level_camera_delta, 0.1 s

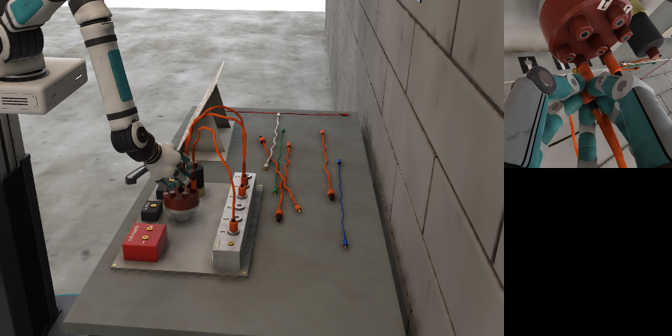R -189 680 1393, 42 70 58, 40 -71 57, 14, tips 0 -18 146, 12 -5 146, 9 10 146, -9 10 146, -12 -4 146. Base. Camera 832, 0 42 91, 100 0 0

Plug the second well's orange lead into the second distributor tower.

R502507499500500500504t500527481i465512468m477470468r522471470l534512469 B500500500
